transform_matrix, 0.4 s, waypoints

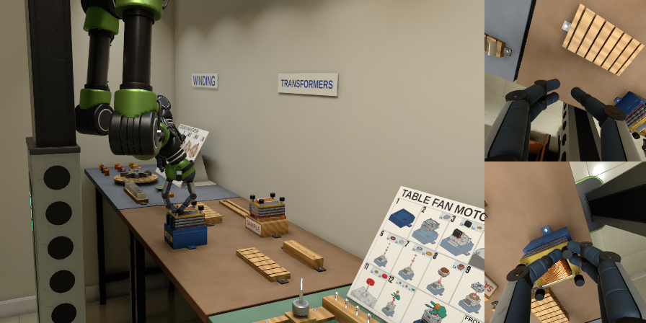R 227 -32 948, -8 1 -100, -96 28 8, 7, tips 0 -12 144, 12 11 146, -12 12 146. L 305 320 1001, -5 -1 -100, 35 -94 -1, 17, tips 0 17 146, 12 -16 147, -12 -16 147. Base. Camera -216 -1375 1340, 44 88 -17, 90 -44 2
right matrix: -0.282 -0.956 -0.082 0.227 -0.959 0.281 0.013 -0.032 0.010 0.082 -0.997 0.948; gripper: 0.007; thumb: 0.000 -0.012 0.144; index: 0.012 0.011 0.146; middle: -0.012 0.012 0.146
left matrix: 0.934 0.353 -0.052 0.305 0.353 -0.935 -0.008 0.320 -0.051 -0.011 -0.999 1.001; gripper: 0.017; thumb: 0.000 0.017 0.146; index: 0.012 -0.016 0.147; middle: -0.012 -0.016 0.147
base: 0.000 0.000 0.000

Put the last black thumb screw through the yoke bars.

right matrix: -0.860 -0.508 -0.050 0.226 -0.511 0.858 0.054 -0.034 0.015 0.072 -0.997 0.947; gripper: 0.000; thumb: 0.000 -0.004 0.141; index: 0.012 0.002 0.143; middle: -0.012 0.003 0.143
left matrix: 0.934 0.354 -0.052 0.306 0.354 -0.935 -0.006 0.320 -0.051 -0.012 -0.999 1.001; thumb: 0.000 0.018 0.146; index: 0.012 -0.017 0.147; middle: -0.012 -0.017 0.147
base: 0.000 -0.001 0.000
